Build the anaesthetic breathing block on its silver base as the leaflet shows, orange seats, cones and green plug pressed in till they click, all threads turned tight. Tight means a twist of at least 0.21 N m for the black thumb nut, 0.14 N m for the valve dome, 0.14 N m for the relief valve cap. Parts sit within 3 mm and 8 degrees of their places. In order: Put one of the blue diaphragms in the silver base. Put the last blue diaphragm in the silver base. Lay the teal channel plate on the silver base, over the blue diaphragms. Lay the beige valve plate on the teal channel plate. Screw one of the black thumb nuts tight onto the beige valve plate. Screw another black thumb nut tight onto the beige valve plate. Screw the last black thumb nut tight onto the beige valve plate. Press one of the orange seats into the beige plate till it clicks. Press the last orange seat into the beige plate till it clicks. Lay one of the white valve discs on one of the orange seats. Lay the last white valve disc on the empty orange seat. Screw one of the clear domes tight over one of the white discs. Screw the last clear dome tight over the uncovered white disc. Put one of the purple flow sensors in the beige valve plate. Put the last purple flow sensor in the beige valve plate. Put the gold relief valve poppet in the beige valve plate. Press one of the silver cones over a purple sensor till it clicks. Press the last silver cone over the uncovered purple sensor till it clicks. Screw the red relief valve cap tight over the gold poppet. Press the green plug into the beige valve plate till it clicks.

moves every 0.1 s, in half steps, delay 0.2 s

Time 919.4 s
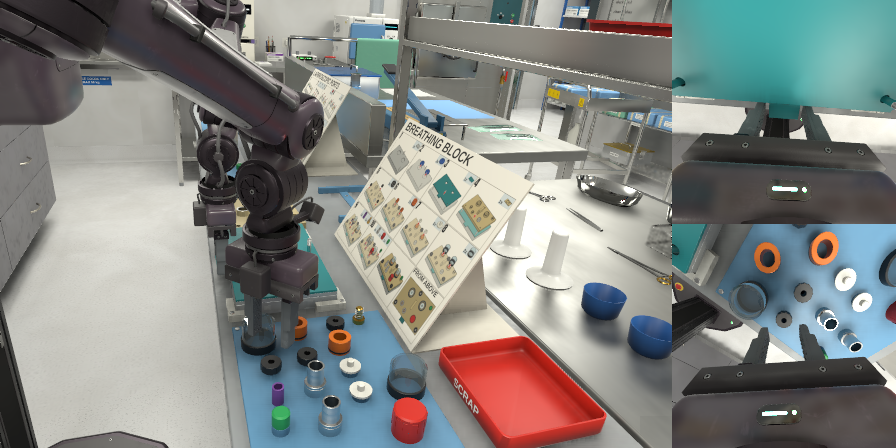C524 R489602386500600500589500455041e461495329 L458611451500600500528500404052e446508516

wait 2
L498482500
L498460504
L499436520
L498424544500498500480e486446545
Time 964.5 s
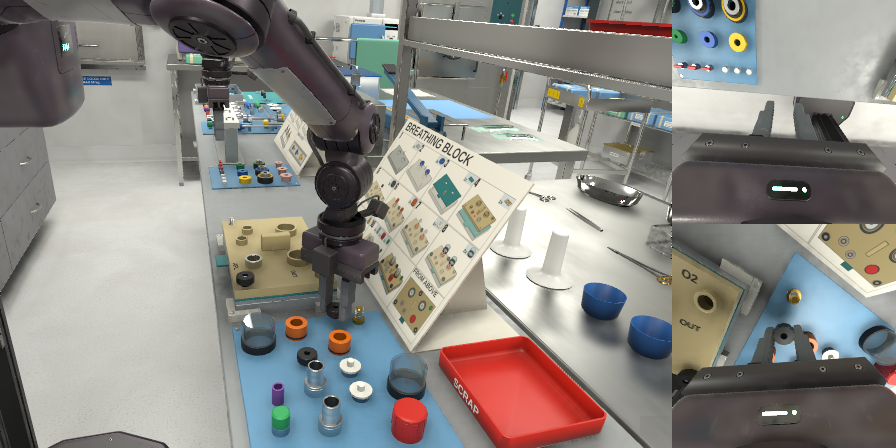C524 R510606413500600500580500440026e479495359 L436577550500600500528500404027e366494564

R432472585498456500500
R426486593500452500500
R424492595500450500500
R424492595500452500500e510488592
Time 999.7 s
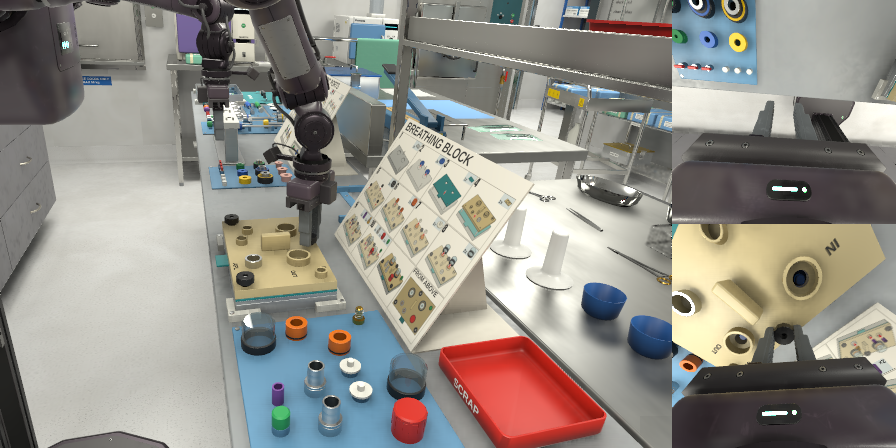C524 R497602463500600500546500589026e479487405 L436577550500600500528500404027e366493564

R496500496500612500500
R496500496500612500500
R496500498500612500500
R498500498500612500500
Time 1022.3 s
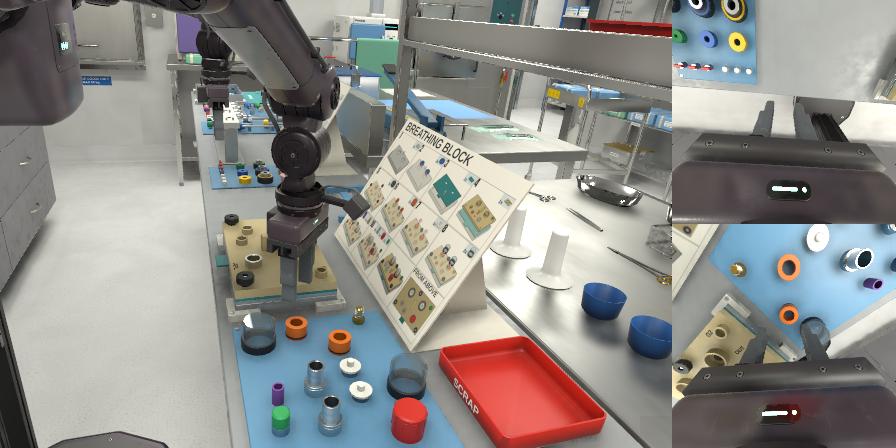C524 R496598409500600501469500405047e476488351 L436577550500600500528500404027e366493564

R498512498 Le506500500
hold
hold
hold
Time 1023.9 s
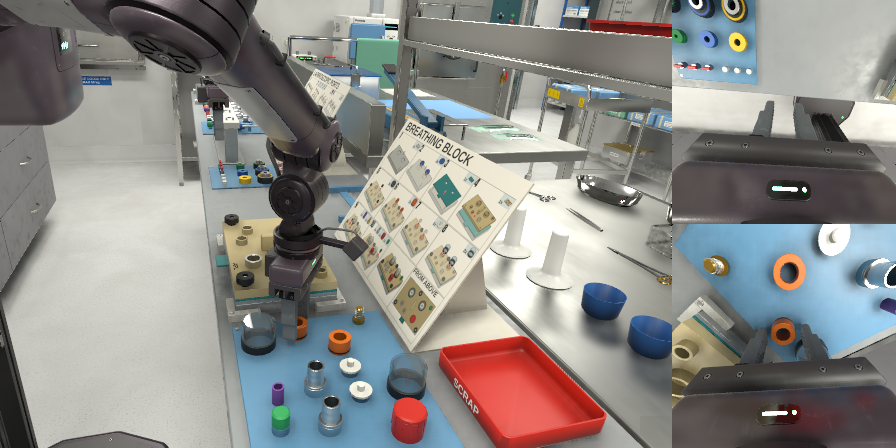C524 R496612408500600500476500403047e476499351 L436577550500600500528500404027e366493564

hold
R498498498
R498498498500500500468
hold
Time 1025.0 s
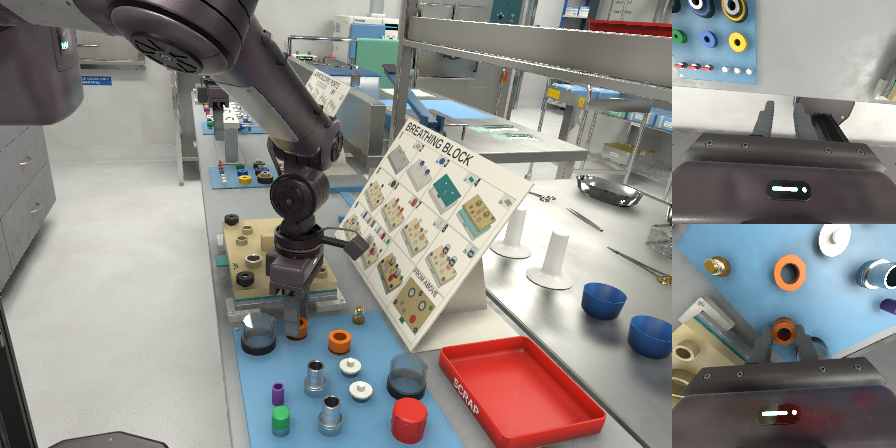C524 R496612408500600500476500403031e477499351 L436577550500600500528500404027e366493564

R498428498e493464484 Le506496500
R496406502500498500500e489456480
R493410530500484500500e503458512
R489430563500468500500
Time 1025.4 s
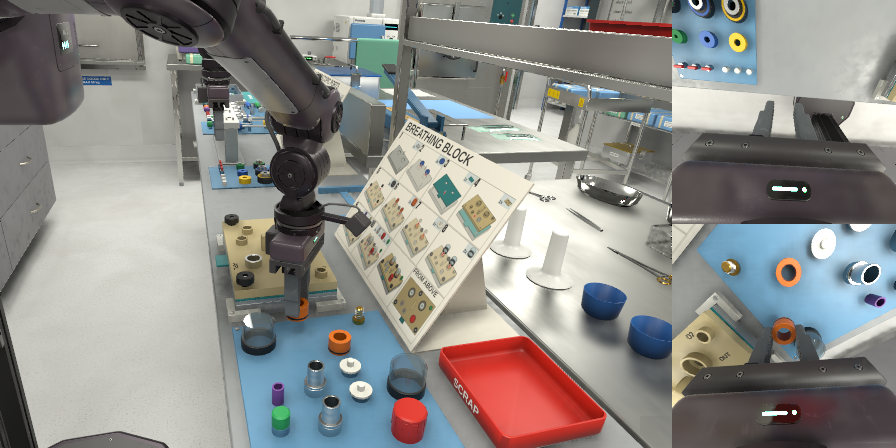C524 R496604408500600500476500403031e475494349 L436577550500600500528500404027e366493564

R484462593500456500500
R481488611498448500500
R479498617500444500500
R479498617502444500500e517494615
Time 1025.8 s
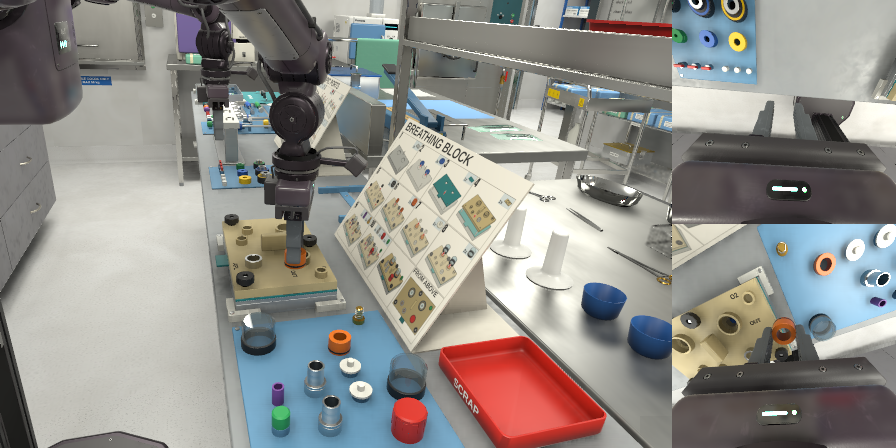C524 R493588424500600500502500400031e478486356 L436577550500600500528500404027e366493564

R479498615502444500500
R479498613502444500500
R479498613502444500500
R481500609502446500500
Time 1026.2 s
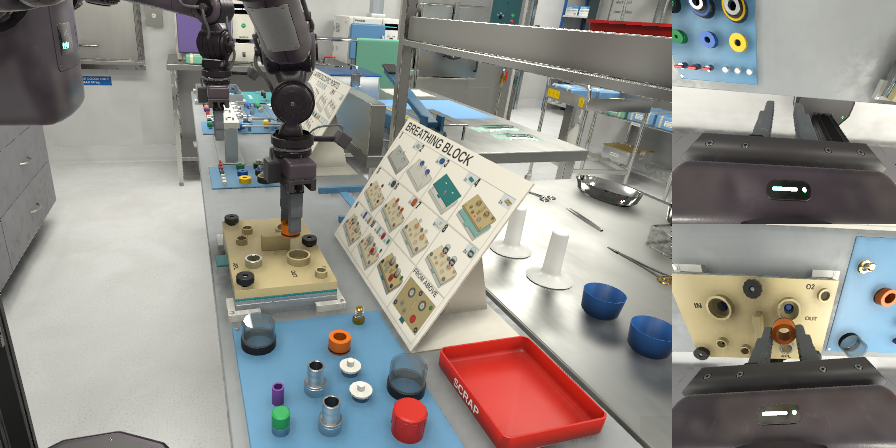C524 R489588451500600500545500411031e482485382 L436577550500600500528500404027e366493564

R484510587500456500500
R489522561500470498500
R493526528502484498500
R496522504
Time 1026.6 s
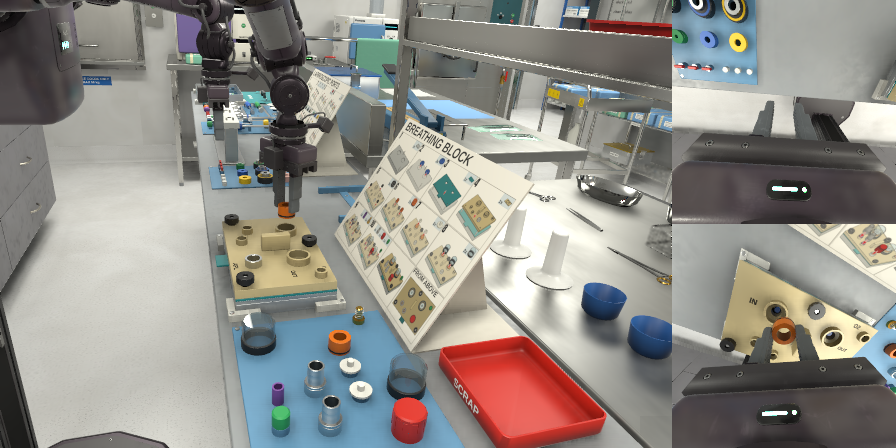C524 R485590473500600499574500433031e479487405 L436577550500600500528500404027e366493564

R498512496
hold
hold
hold
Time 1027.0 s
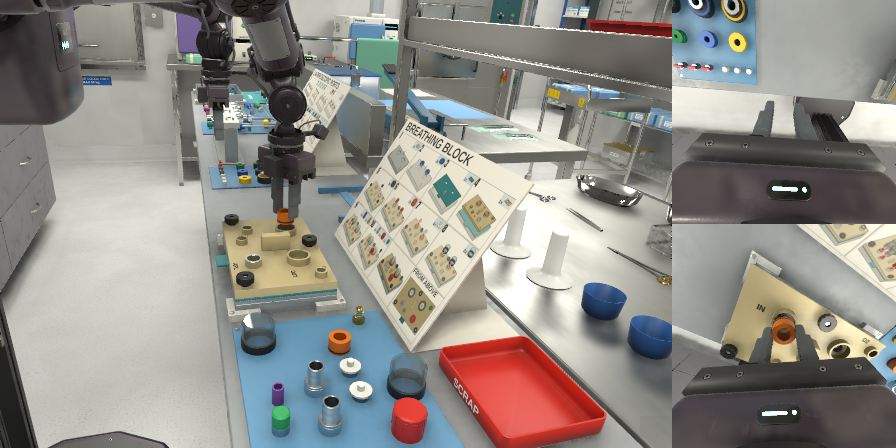C524 R485594475500600500577500436031e477490409 L436577550500600500528500404027e366493564

hold
R500508496
R500516494
R500512496
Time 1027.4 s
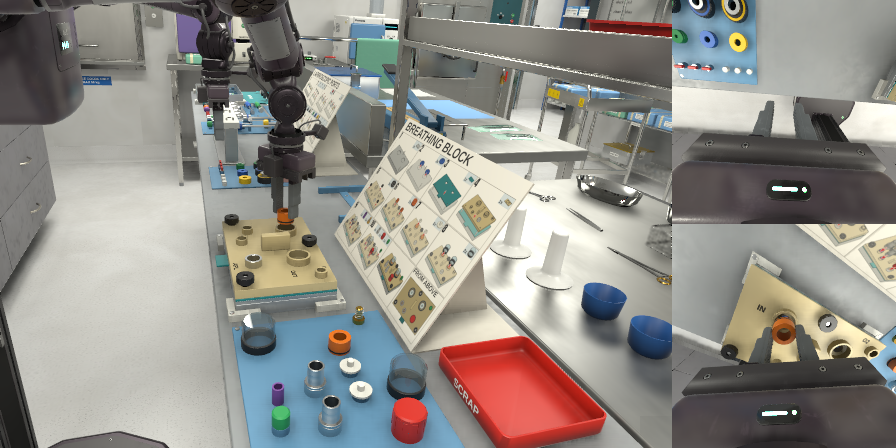C524 R485595475500600500577500436031e477490410 L436577550500600500528500404027e366493564

R498506496500508500500
R498504496500542500500
R498502498500580500500e502522500
R498500498502596500500
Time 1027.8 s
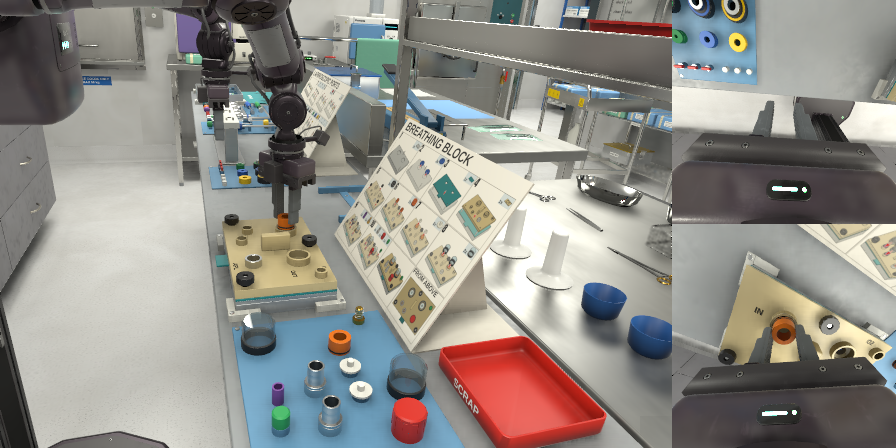C524 R485597475500600500572500431031e477492410 L436577550500600500528500404027e366493564

R498500496500598500500
R498500496500598500500
R498500498500600500500
R498500498500600500500e498512504
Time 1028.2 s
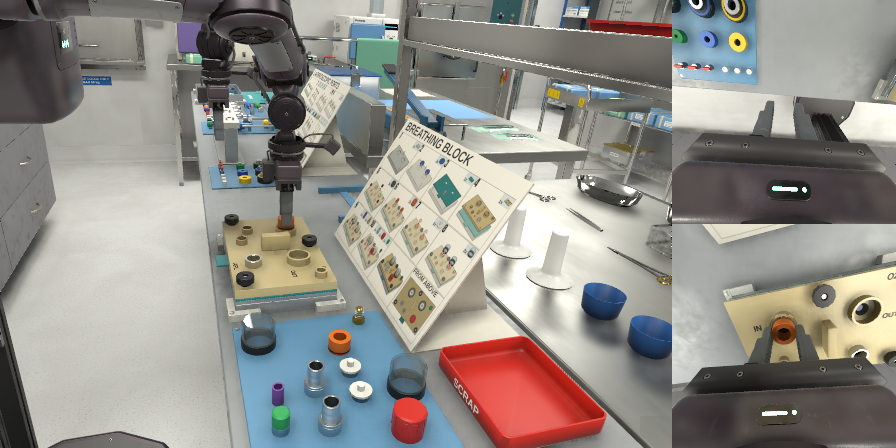C524 R485598475500600500508500400031e478497408 L436577550500600500528500404027e366493564

R498500498500592500500
R498498498500556500500
R500498496500518500500
hold
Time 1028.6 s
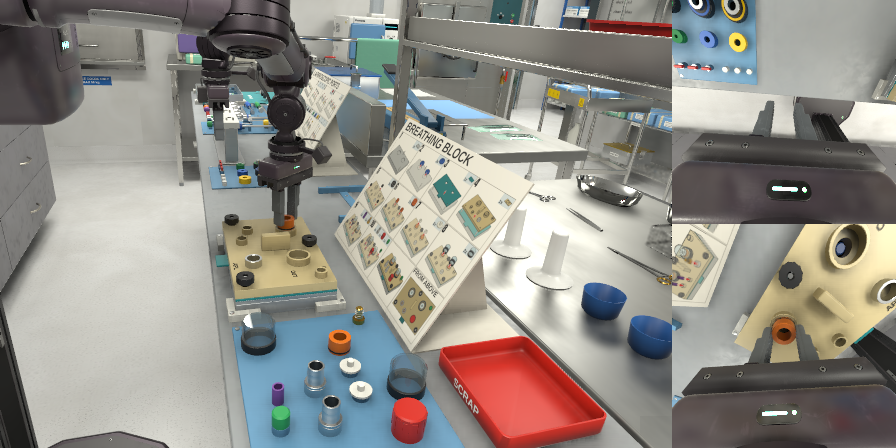C524 R485598475500600500442500419031e479502407 L436577550500600500528500404027e366493564

hold
R498506498
R498512498
R498516498
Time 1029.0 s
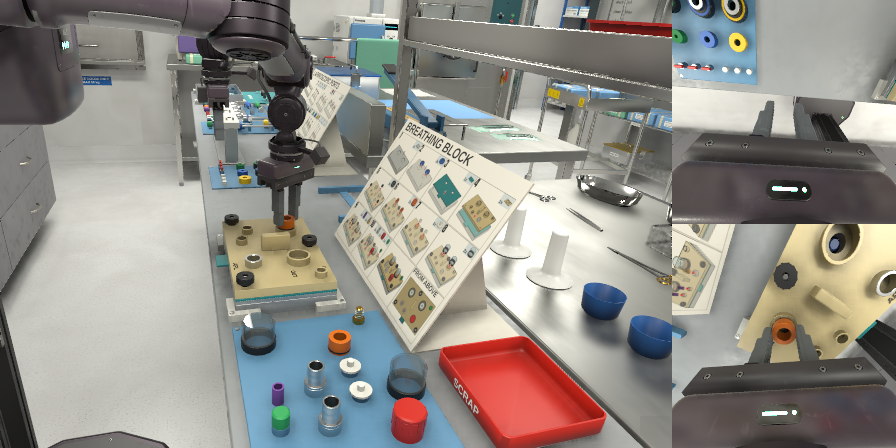C524 R485598475500600500439500421031e479502406 L436577550500600500528500404027e366493564

R498516496
R498516494
R498524494
R498524492
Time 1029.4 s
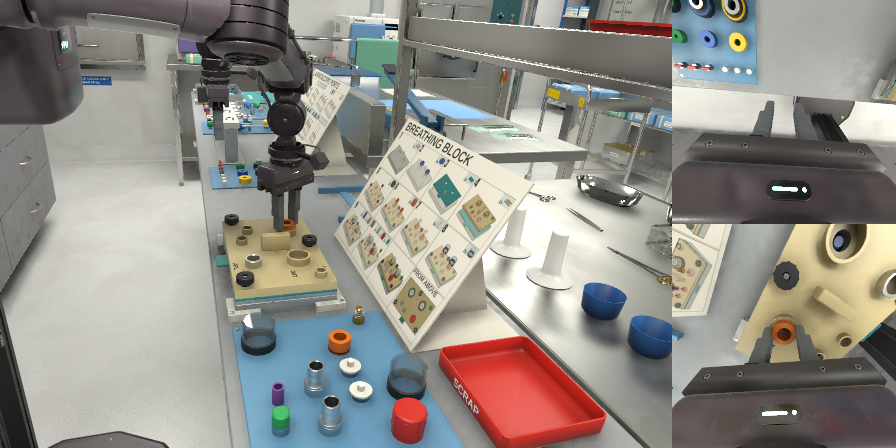C524 R485601475500600500439500421031e478504407 L436577550500600500528500404027e366493564

hold
R498522494500500500500
hold
hold
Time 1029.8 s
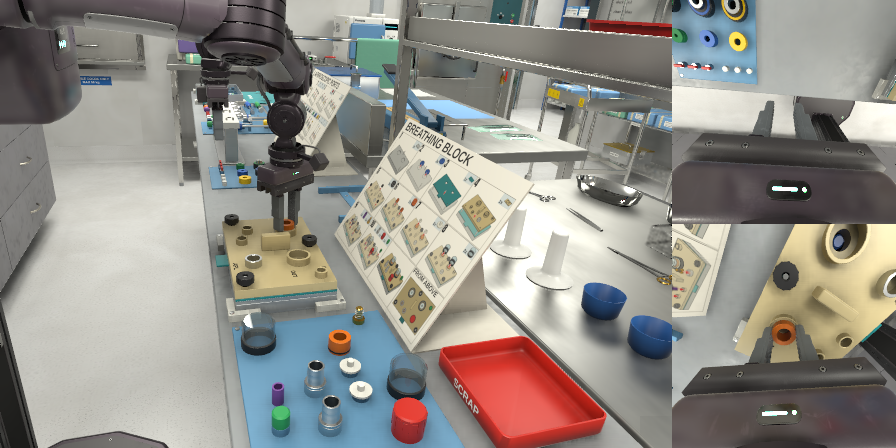C524 R485601475500600500439500421030e478504407 L436577550500600500528500404027e366493564

R498514494
R498508496e498498504
R498500496 Le502500500
R498494498
R498492498
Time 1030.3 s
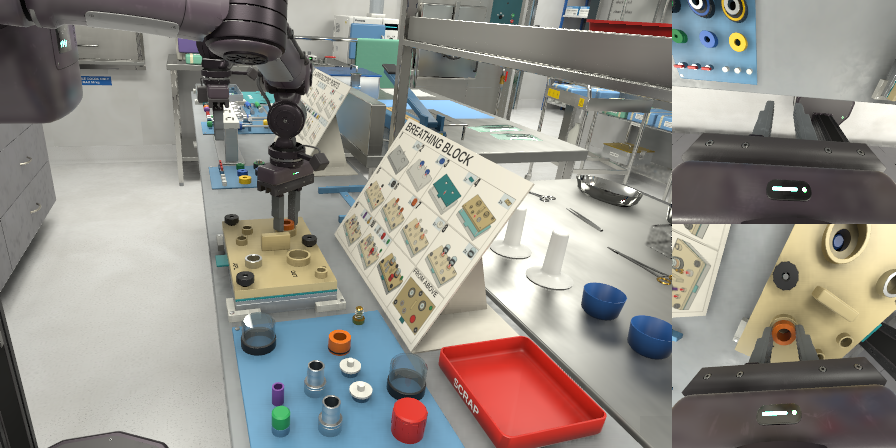C524 R485601475500600500439500421030e478503407 L436577550500600500528500404027e366492564

hold
hold
R498498496
R500496496
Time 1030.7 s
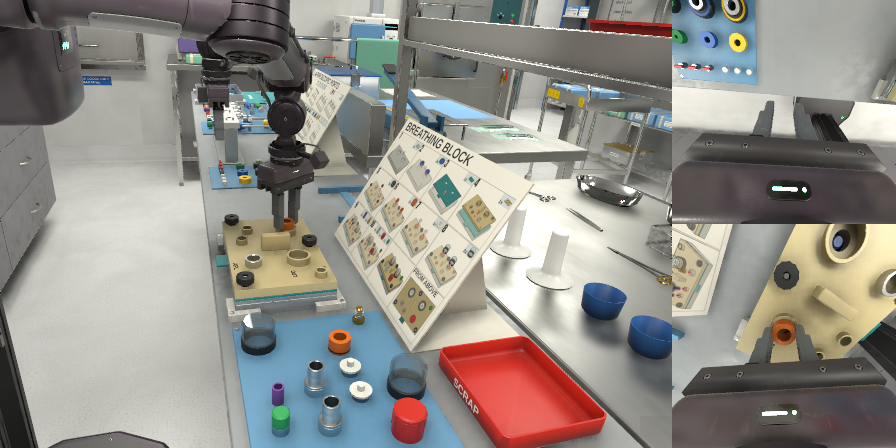C524 R485600475500600500439500421030e478503407 L436577550500600500528500404027e366493564

R500486496500498500500
R498476498500494500500e498470506
R498478498500480500500e499462514
R498484496500462500500e498470510
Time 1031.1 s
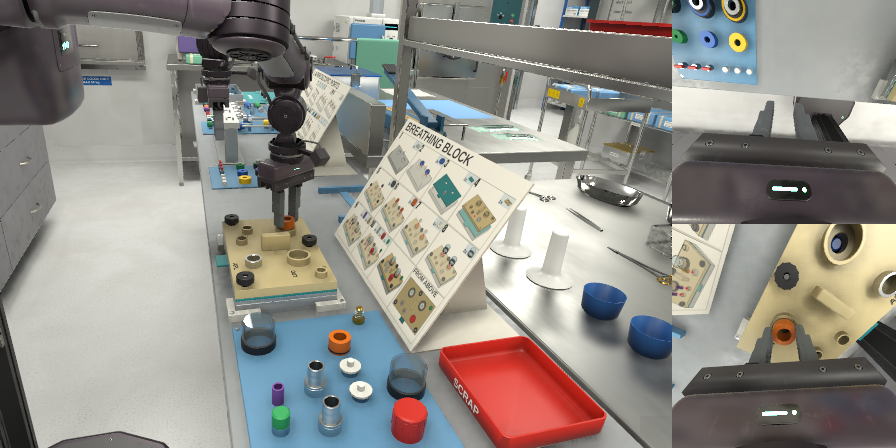C524 R485599475500600500440500420030e479502407 L436577550500600500528500404027e366493564

R498492496500442500500e498476510
R498496498500426500500
R498496498500418500500
R500496496500414500500e496486508
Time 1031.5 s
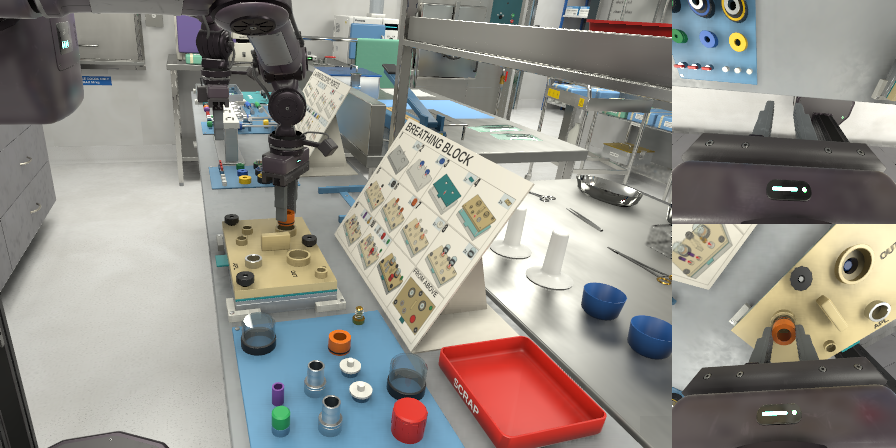C524 R485595475500600500472500404030e478495408 L436577550500600500528500404027e366493564

R498496496502414500500
R498496496500416500500
R498496498500422500500
R498498498500430500500
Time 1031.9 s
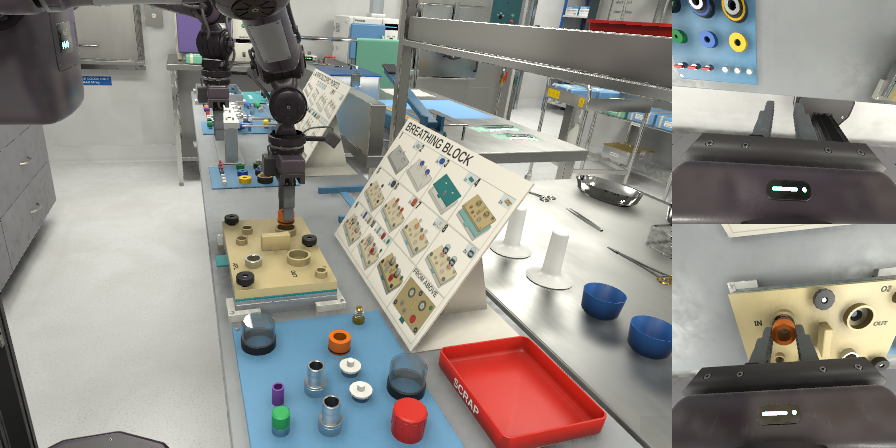C524 R485595475500600500536500407030e478490409 L436577550500600500528500404027e366493564

R500498496500448500500
R498498498502468500500
R498498498502486500500
R500498496500496500500
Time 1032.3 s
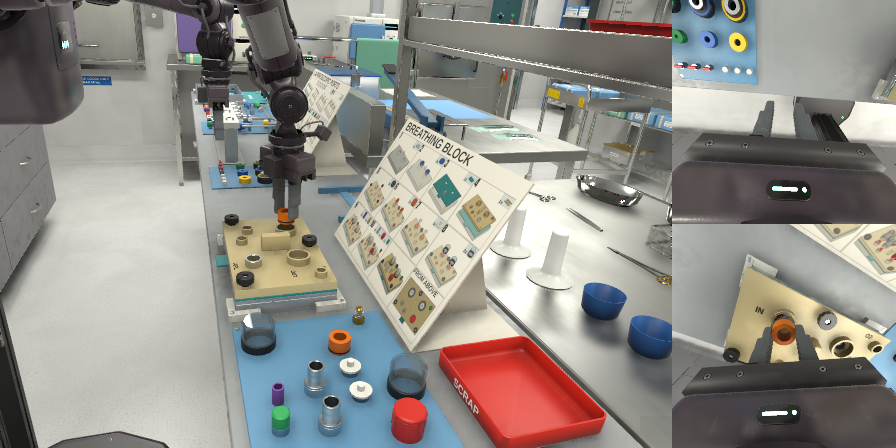C524 R485595475500600500574500433030e476486411 L436577550500600500528500404027e366493564

hold
R498498498
hold
hold
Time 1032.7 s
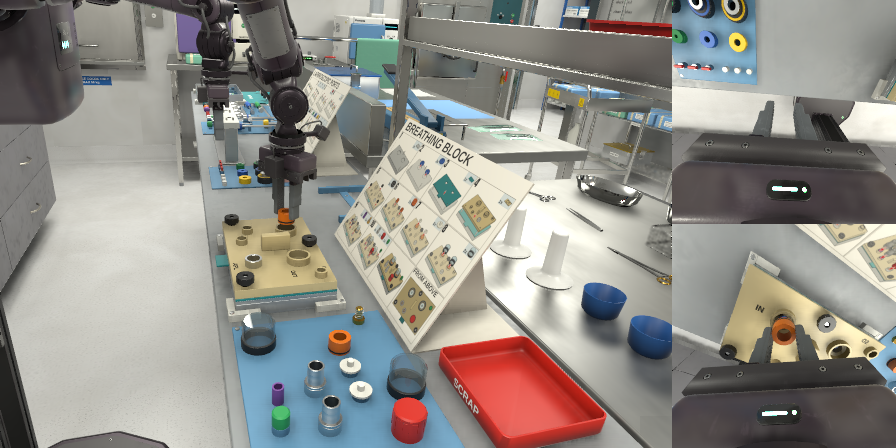C524 R485595475500600500577500436030e476485411 L436577550500600500528500404027e366493564

R498508498
R498516498
R498514496
R498508496500508500500
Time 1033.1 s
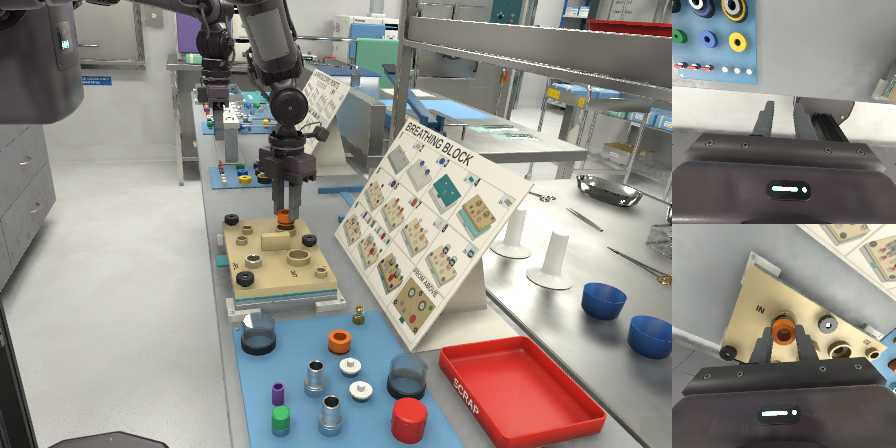C524 R485596475500600500577500436030e476486412 L436577550500600500528500404027e366493564

R500504496500542500500
R500502496500580500500e504526496
R498500498500596500500
R498500498500598498500
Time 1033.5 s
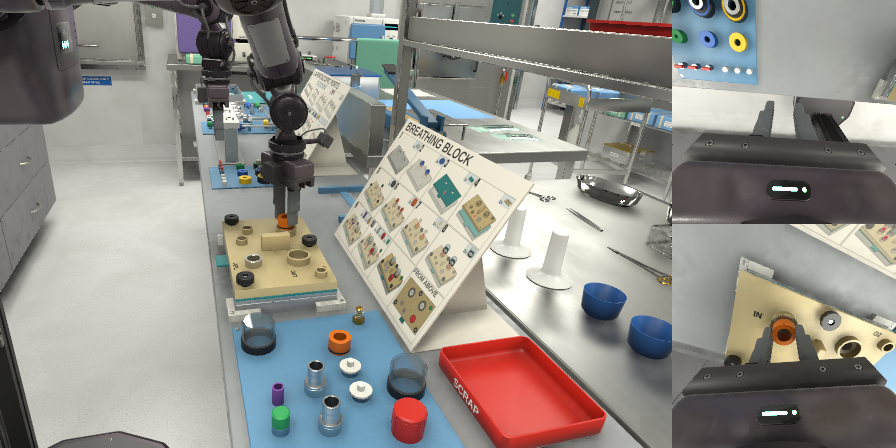C524 R485598475500600500561500420030e477489411 L436577550500600500528500404027e366493564

R498500496500598500500
R498500498500600500500
R498500498500600500500
R498500498500592500500e500524500
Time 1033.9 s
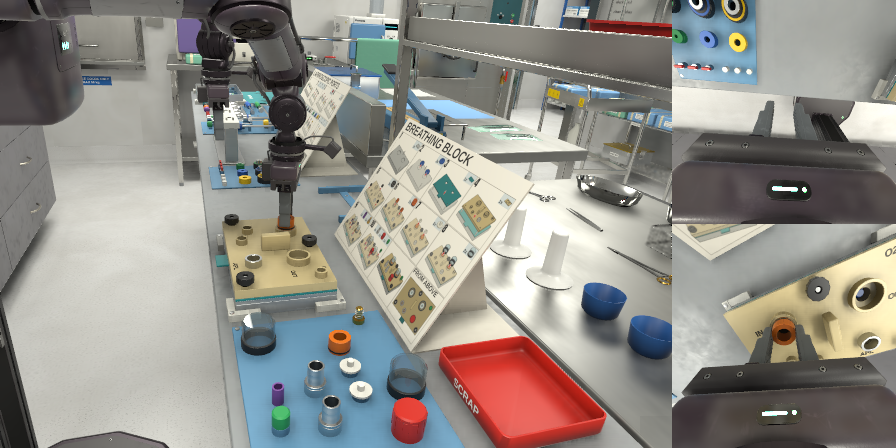C524 R485598475500600500489500401030e478496409 L436577550500600500528500404027e366493564

R498498496500556500500
hold
R498498498500502500500
hold
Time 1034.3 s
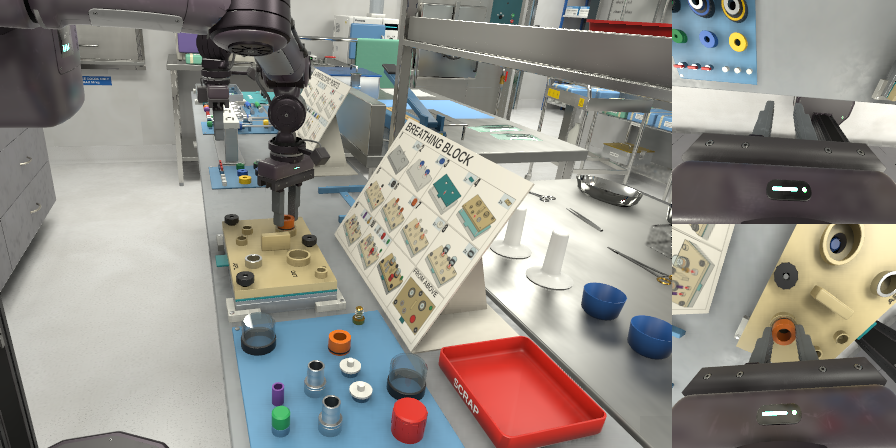C524 R485598475500600500440500420030e479501407 L436577550500600500528500404027e366494564

R498500498
R498504498
R498508498
R498510498
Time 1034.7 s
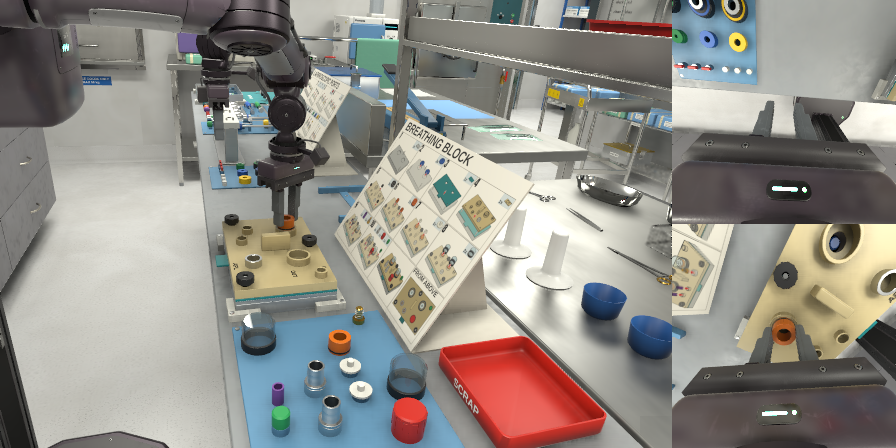C524 R485598475500600500439500421030e479501407 L436577550500600500528500404027e366494564

R500508498500500498510
R500504496
hold
hold
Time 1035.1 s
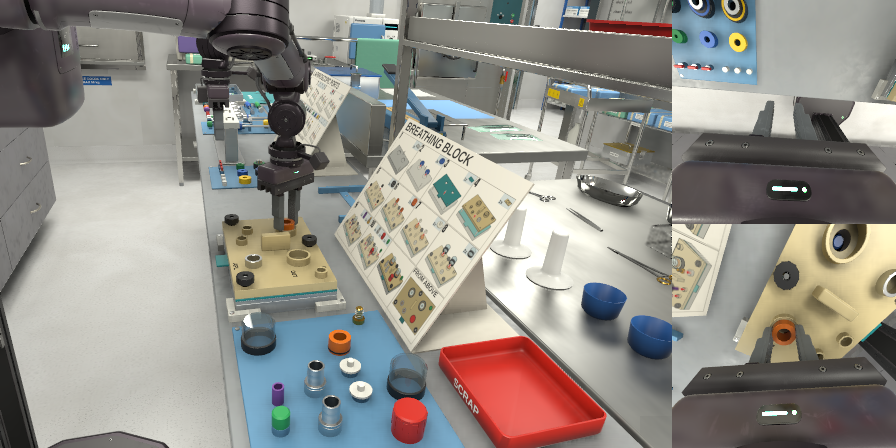C524 R485601475500600500439500421030e478502408 L436577550500600500528500404027e366494564

hold
R498496498
R498494498502500500460
hold
R500498496500500500500
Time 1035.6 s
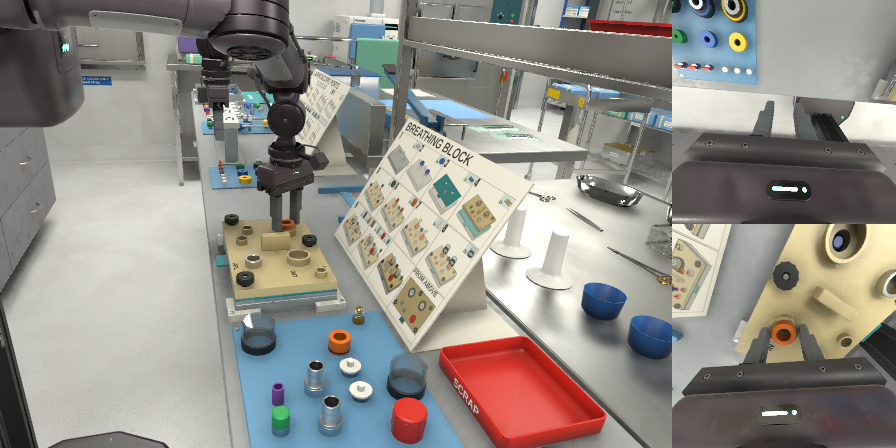C524 R485601475500600500439500421040e478502408 L436577550500600500528500404027e366494564

hold
hold
hold
hold
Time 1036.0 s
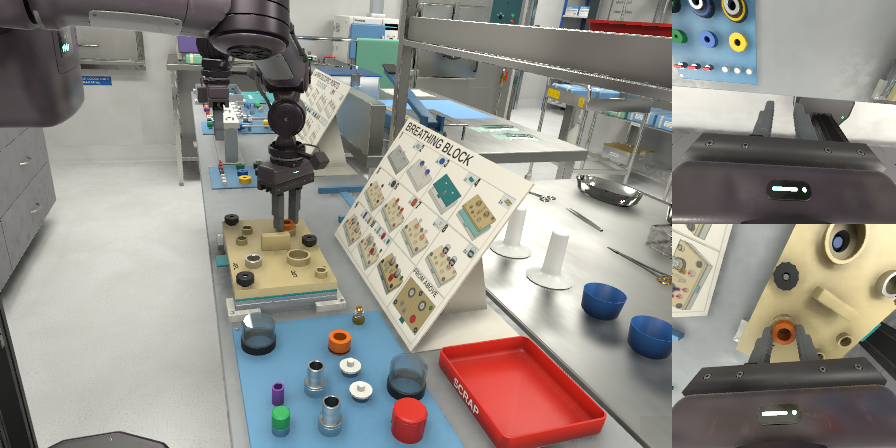C524 R485600475500600500439500421031e478502407 L436577550500600500528500404027e366494564

hold
R498506496
R498514496
R498520494
R498526494
hold
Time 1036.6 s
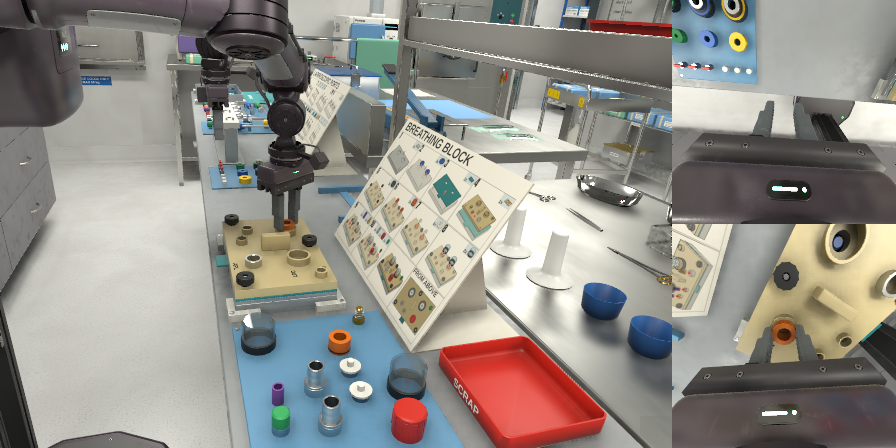C524 R485600475501600500439501421030e478502407 L436577550501600500528500404027e366494564

R496526494
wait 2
R496518494
R498510496
R498502496
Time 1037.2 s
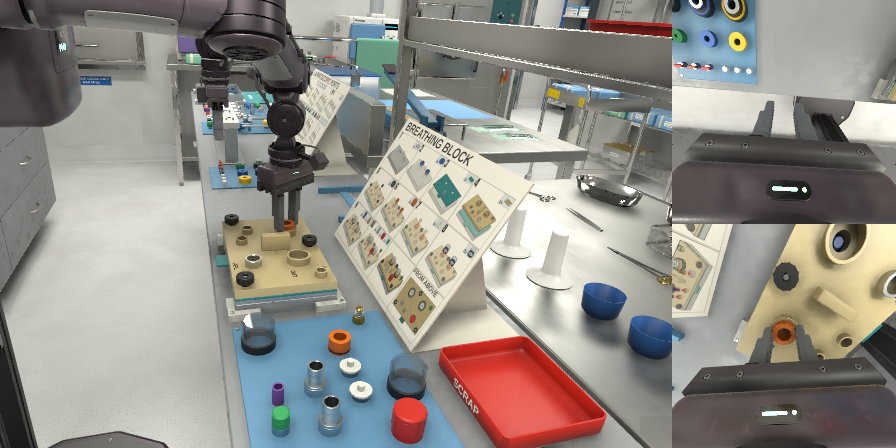C524 R485601475501600500439501421030e478502408 L436577550500600500528500404027e366493564

R498494498
R498492498
hold
hold
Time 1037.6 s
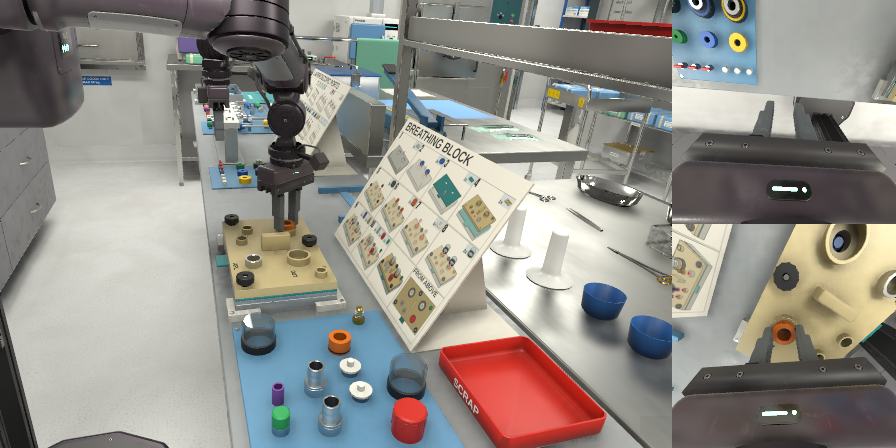C524 R485601475501600500439500421030e478502407 L436577550500600500528500404027e366494564

hold
R498492498500500500511
hold
hold
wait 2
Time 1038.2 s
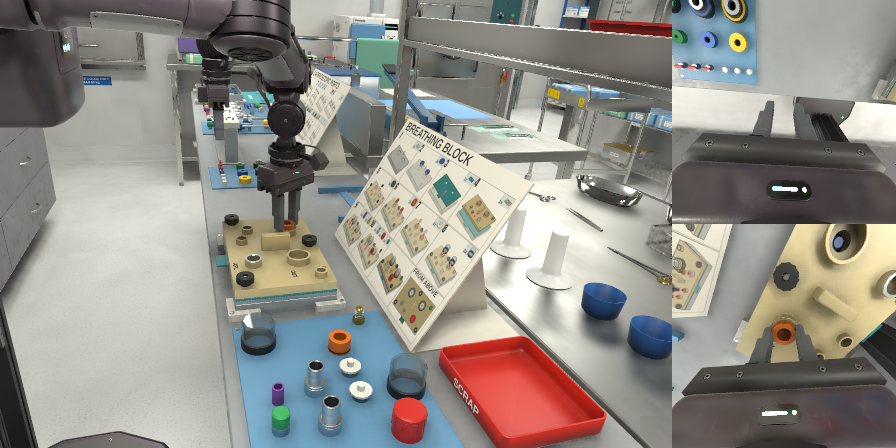C524 R485601475500600500439500421030e478502407 L436577550500600500528500404027e366494564

hold
hold
hold
hold
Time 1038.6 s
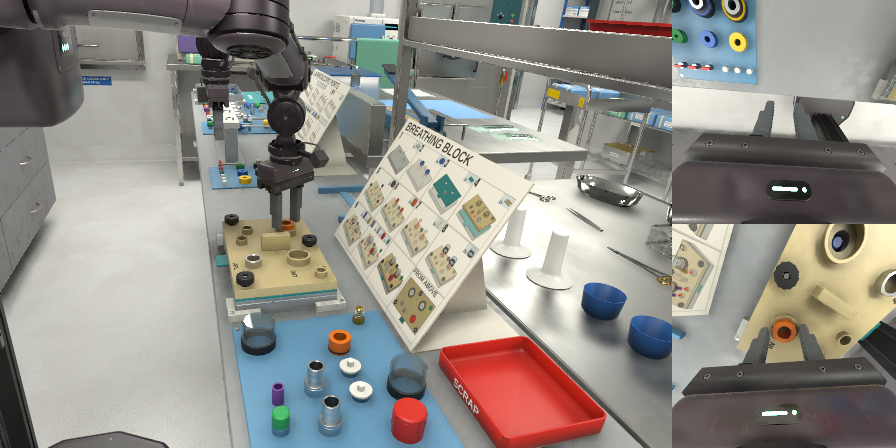C524 R485600475501600500439500421041e478502407 L436577550500600500528500404027e366494564

R498482496
R500464492
R509452468500496500500e509452478 Le506498502
R519452437500492502500e514442451
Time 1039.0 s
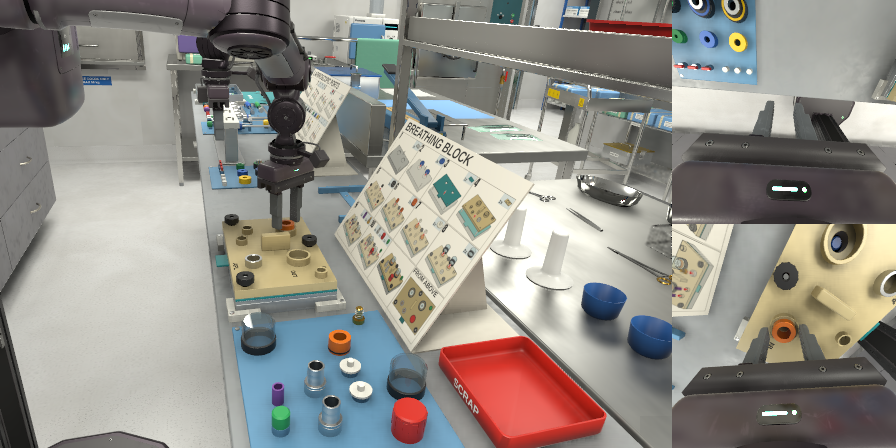C524 R485599475500600500439500421041e479501407 L436577550500600500528500404027e366494564

R532474410500490500500
R537502392500488500506
R539514384500486500500
R539514386500484500500
